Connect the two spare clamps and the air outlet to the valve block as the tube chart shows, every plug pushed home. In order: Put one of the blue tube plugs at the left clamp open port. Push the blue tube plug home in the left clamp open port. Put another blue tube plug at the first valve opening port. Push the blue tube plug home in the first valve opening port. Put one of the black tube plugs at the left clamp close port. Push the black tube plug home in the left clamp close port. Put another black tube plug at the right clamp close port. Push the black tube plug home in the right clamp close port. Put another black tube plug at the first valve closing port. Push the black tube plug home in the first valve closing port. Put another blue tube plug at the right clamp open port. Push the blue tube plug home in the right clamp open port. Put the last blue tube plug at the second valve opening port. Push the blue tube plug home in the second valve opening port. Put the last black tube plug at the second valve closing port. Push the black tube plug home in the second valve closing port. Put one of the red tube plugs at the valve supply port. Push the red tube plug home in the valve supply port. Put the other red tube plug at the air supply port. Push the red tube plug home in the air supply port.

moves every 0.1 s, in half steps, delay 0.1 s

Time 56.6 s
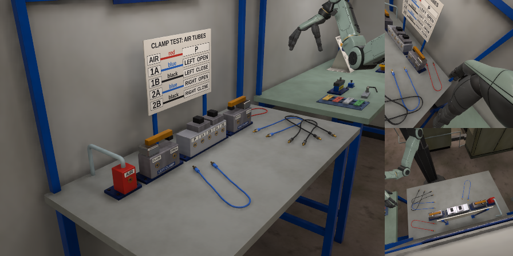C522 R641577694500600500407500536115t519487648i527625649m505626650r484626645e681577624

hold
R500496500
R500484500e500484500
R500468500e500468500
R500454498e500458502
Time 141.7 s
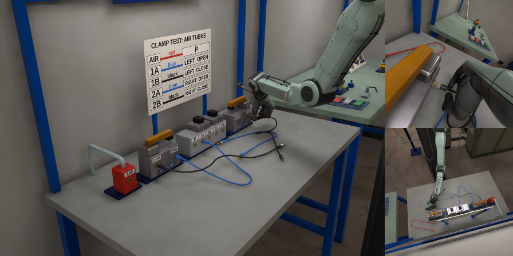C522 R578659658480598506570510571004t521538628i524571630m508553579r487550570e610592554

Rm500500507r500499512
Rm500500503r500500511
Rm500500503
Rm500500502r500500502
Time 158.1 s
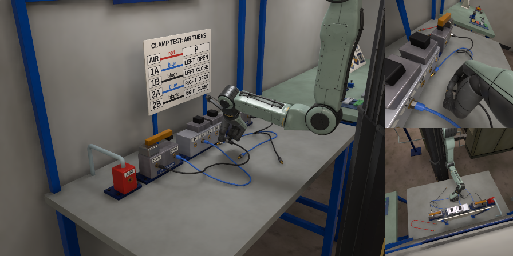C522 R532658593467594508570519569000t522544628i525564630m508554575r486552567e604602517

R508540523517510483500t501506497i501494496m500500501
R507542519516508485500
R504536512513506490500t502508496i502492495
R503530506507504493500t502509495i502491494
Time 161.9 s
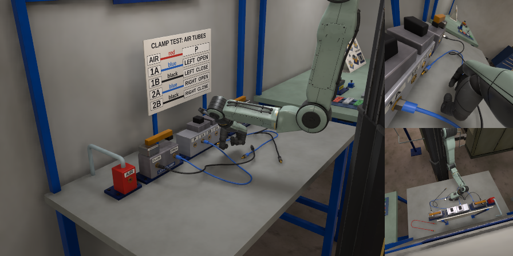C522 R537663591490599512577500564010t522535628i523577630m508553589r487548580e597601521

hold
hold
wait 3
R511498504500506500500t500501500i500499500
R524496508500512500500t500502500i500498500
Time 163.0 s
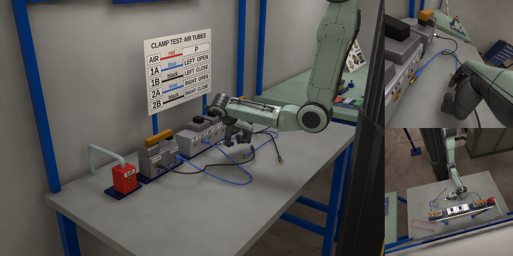C522 R545661594492599513585500552008t522537628i524576630m508553589r487548580e598601521

R559496523500530498500
R550500518500526498500
R533508513502520498500
R519516507500512498500
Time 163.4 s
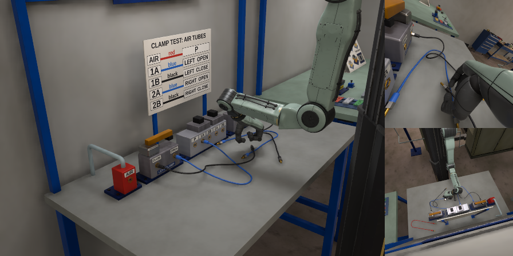C522 R558661599494599514595501532008t522537629i524576631m508553589r487548580e599601522

hold
hold
R500500500502500500500
R500500500
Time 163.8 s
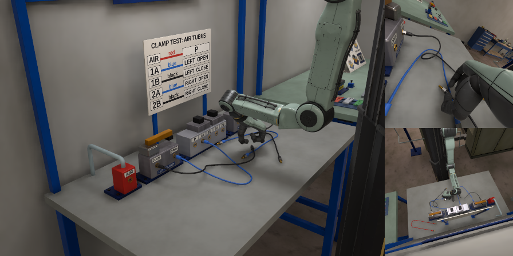C522 R561663600496599514596500527008t522537629i524576631m508553589r487548580e599601522

hold
R500502500
R506512501500502500500
R514524500
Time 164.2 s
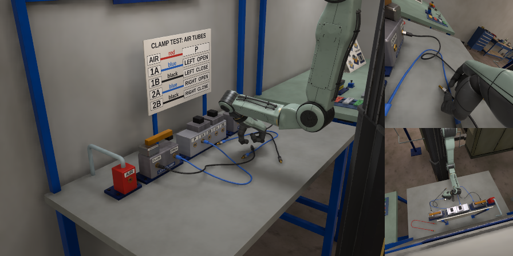C522 R561663600496599515596500527008t522537629i524576631m508553589r487548580e599601522

R514532500500502500500
R508532501500504500500
R504526499
R502518500
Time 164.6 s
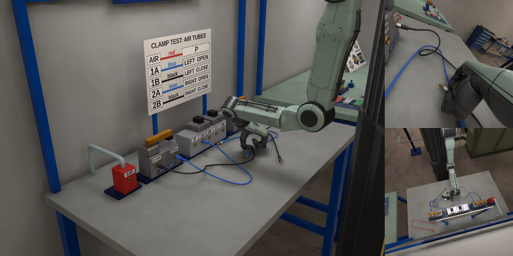C522 R563670600496599515597500524008t522537629i524576631m508553589r487548580e599601522

R500512500
hold
Ri499502502
hold
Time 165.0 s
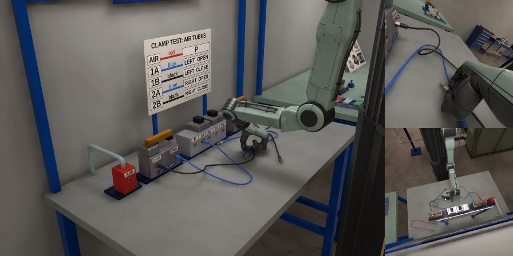C522 R564671600497599515597499524008t522537629i524575629m508553589r487548580e599601522

hold
Ri499502503
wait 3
Ri499503503
Ri499503504
R498504498
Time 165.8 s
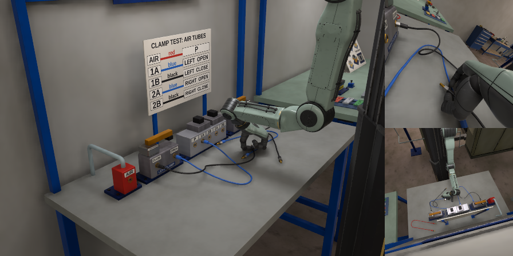C522 R564671600497599515597499524008t522537629i524575629m508553589r487548580e599601522

R498498498
R496500499
R494502499
R490504500
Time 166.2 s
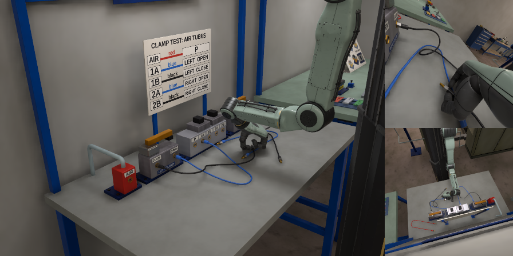C522 R563670600497599515597499524009t522537629i523577632m508553589r487548580e599601522

R488508500i500501500
R490512500i500499499
R492514499i500498499
R494514499i500496500
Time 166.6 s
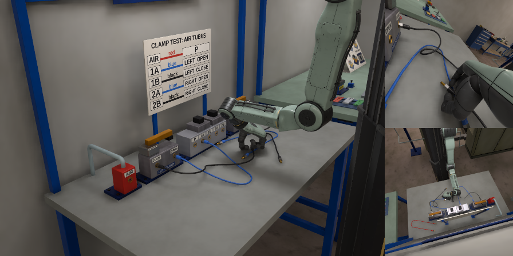C522 R561670600497599515597499524010t522537629i523580632m508553589r487548580e597601523

hold
Ri500495501
hold
hold
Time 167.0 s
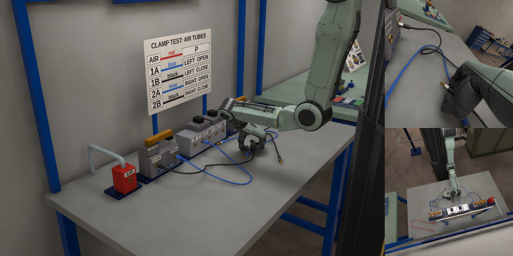C522 R561670600497599515597499524010t522537629i523578631m508553589r487548580e597601524

Ri500496501
hold
hold
Ri500497501
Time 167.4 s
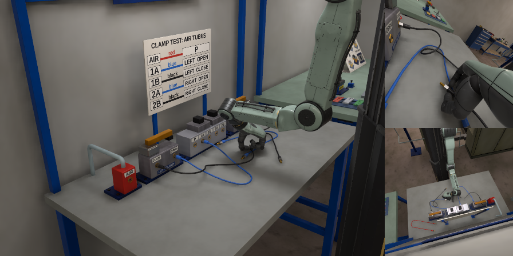C522 R561670600497599515597499524008t522537629i524576630m508553589r487548580e597601524

hold
Ri500498501
hold
hold
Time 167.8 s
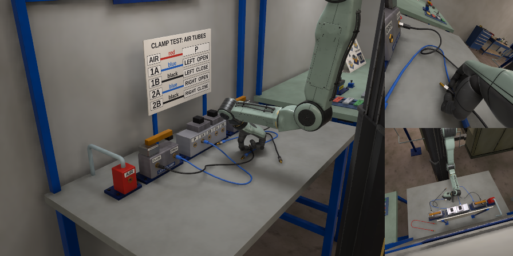C522 R561670600497599515597499524008t522537629i524575630m508553589r487548580e597601524

R496502499t500498499i500501501
R496494499
R496488499
R498484500i500501500
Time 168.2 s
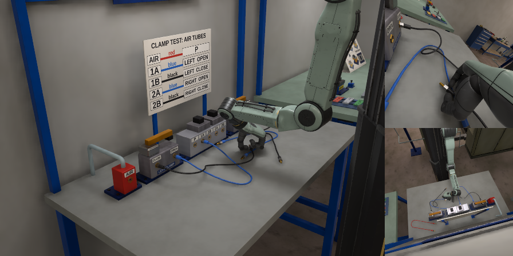C522 R561670600497599515597500524009t522536628i524576631m508553589r487548580e597601523

R502490512500508500500i500502500
R504498522500516500500i500501499
R503506528500520500500
R502512526500518500500
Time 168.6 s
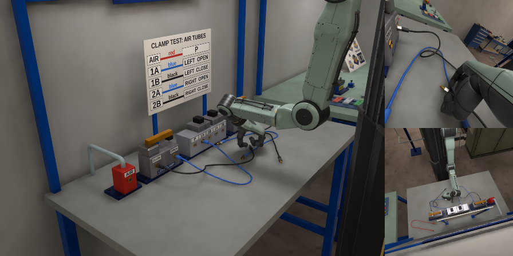C522 R561668602497599515598500518011t522535628i524577631m508553589r487548580e595601526

R499516518500510500500
R501516508500504500500
R502510500
hold
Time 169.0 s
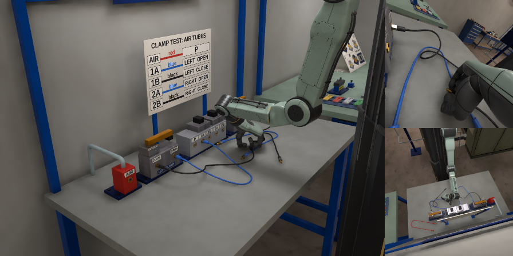C522 R561671607499599515600500509010t522535628i524577630m508553589r487548580e591600531

Ri499501501
hold
Rt500501501i500499501
Rt500504500i501495500
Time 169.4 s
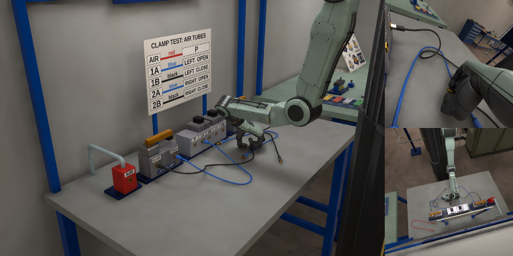C522 R561671607499599515600500509010t522535628i523577630m508553589r487548580e591600531

Rt500504500
Rt500504500i501494500
Ri500495500
Ri500495500
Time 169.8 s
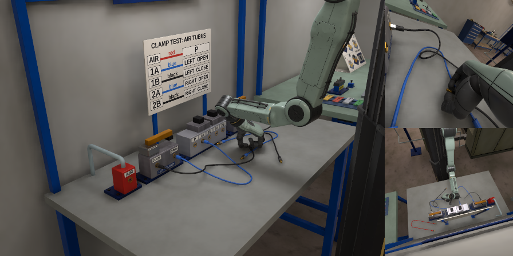C522 R561671606499599515600500509005t522539628i524574631m508553589r487548580e591600531

Rt500501500i501494499
Rt500503500i501494499
Rt500504500i501494500
R498504500t500504500i500495500
